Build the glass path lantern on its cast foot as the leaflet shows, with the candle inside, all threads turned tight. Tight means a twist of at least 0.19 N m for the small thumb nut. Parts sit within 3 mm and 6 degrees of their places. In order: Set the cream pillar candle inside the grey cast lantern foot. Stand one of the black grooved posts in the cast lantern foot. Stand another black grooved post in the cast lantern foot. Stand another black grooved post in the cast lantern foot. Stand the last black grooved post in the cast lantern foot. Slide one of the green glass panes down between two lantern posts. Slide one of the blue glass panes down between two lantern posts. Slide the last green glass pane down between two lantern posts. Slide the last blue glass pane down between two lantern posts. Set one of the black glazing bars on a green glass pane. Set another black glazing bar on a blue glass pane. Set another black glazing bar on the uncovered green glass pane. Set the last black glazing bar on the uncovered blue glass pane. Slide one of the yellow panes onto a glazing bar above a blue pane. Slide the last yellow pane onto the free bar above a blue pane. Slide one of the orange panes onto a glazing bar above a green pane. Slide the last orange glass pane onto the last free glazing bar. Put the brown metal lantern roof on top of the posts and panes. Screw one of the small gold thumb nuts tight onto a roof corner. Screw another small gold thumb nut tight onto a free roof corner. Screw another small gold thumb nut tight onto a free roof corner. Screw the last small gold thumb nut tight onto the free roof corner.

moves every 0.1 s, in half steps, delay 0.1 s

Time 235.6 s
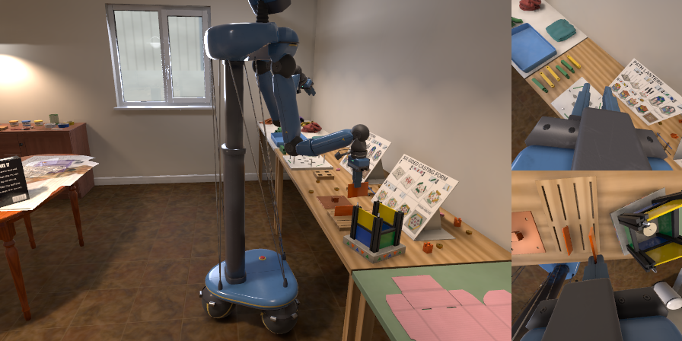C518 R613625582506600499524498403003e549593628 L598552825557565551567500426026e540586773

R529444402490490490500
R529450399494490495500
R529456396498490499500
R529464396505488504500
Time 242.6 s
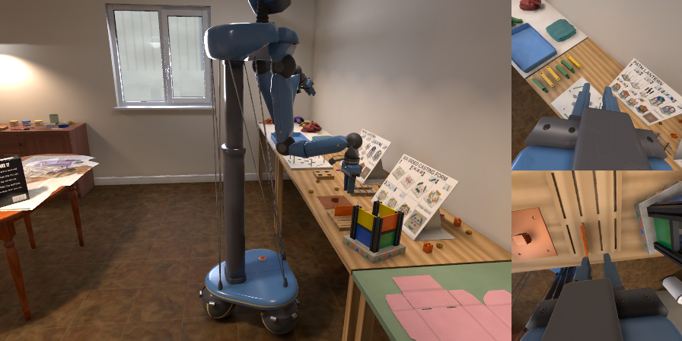C518 R609640602500600499517499402026e539595638 L598552825557565551567500426026e540586773

R493564528503508500500
R497552510
R500536503
R500518500500500500500
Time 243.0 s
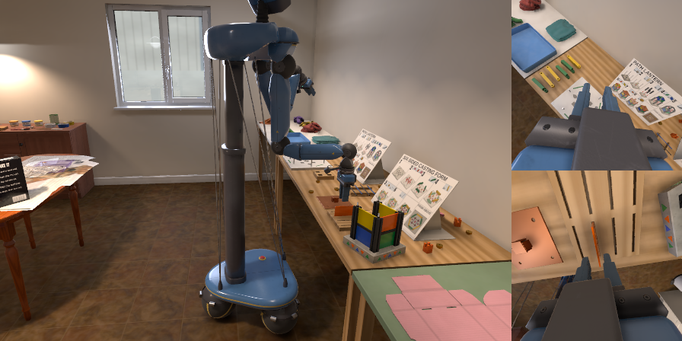C518 R607654610500600500511500401026e533595641 L598552825557565551567500426026e540586773

hold
hold
R500498500
hold
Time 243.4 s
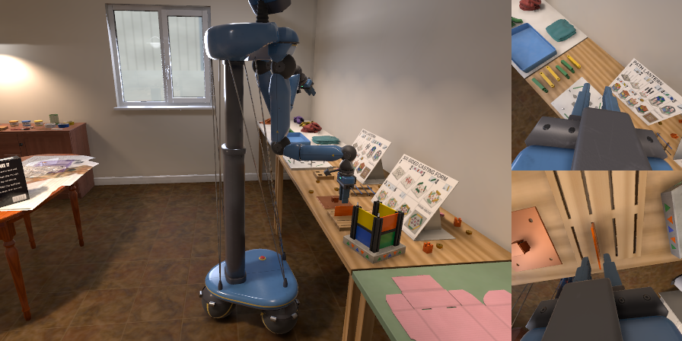C518 R607656610500600500511500401026e533595641 L598552825557565551567500426026e540586773

hold
R501510498
R503520497
R501532498
R500538500
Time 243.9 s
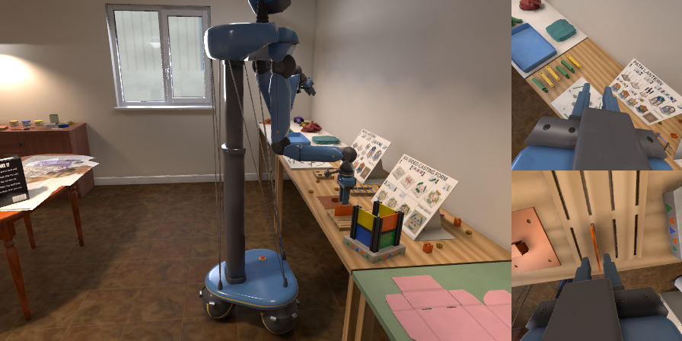C518 R607658610500600500511500401026e533595641 L598552825557565551567500426026e540586773

R500532500
R500520500500498500474
R500510500
R500504500
